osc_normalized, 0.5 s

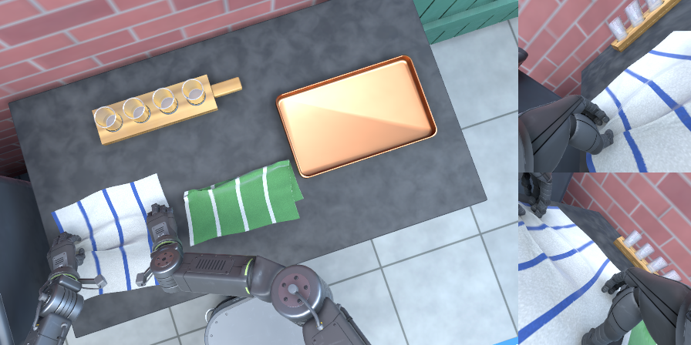R 555 73 12, 2 0 -100, 100 3 2, 67, tips 12 -4 104, 17 71 105, 3 79 105, -11 65 103, -23 65 92. L 585 280 14, 2 0 -100, -100 -3 -2, 19, tips 15 -36 100, 17 -66 108, 3 -69 105, -10 -75 102, -23 -75 91. Base. Camera 494 -160 1125, 8 -3 -100, -41 -91 0

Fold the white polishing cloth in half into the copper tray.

[-0.002, 0.005, 0.030, -0.001, -0.008, 0.000, 0.71, 0.017, 0.252, -0.030, 0.000, -0.054, -0.017, 0.000, -0.102, -0.011, 0.000, 0.047, -0.005, -0.001, 0.050, 0.001, 0.011, -0.002, 0.022, -0.005, -0.014, 0.001, 0.10, -0.021, 0.221, 0.061, 0.002, -0.061, 0.020, -0.001, -0.009, 0.011, 0.000, 0.066, 0.000, 0.001, 0.063, 0.000, 0.000, 0.000, 0.000]
